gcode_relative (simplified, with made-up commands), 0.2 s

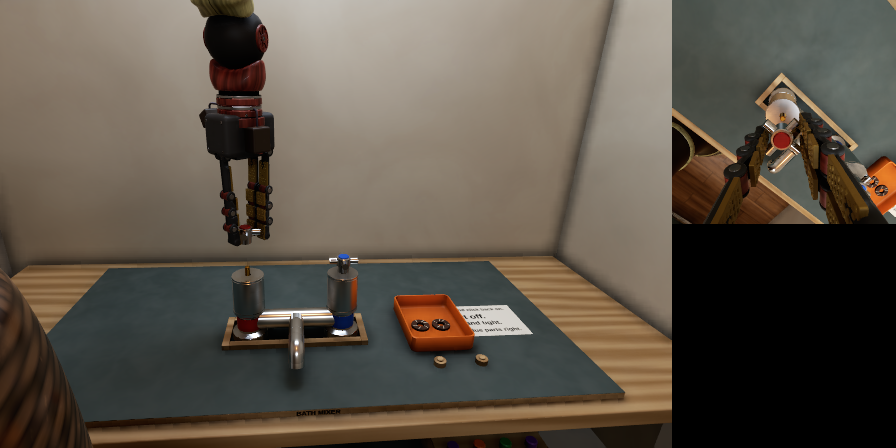R 586 -65 213, 1 0 -100, 86 -52 1, 35. Base. Camera -3 -287 448, 93 12 -34, 14 -99 3

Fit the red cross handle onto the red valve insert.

G91 G1 X1.2 Y-0.4 Z-19.4 A0.0 B0.0 C0.0 S0.0
